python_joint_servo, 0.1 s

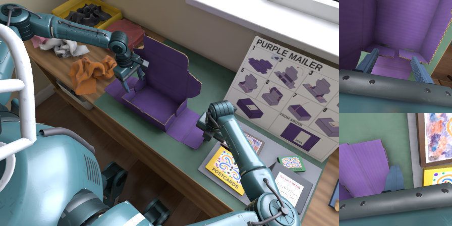R joints 70 38 -87 90 -104 78 -130, 484 -167 742, 1 6 -100, 4 -100 -6, 0. L joints 97 45 -115 98 95 -66 -38, 474 210 803, 2 -8 -100, -100 -3 -1, 74. Torso joints 314. Base. Camera 147 -280 1480, 38 35 -85, 63 -78 -4
right.servo_j([1.221, 0.663, -1.519, 1.572, -1.812, 1.355, -2.268])
right.gripper.move(0.000)
left.servo_j([1.701, 0.786, -2.003, 1.712, 1.660, -1.152, -0.661])
left.gripper.move(0.074)
torso.move(0.314)
base.move(0.000, 0.000, 0.000)

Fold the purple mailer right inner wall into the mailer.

right.servo_j([1.192, 0.711, -1.452, 1.584, -1.713, 1.284, -2.340])
left.servo_j([1.669, 0.771, -2.013, 1.677, 1.672, -1.143, -0.686])
left.gripper.move(0.076)
torso.move(0.313)
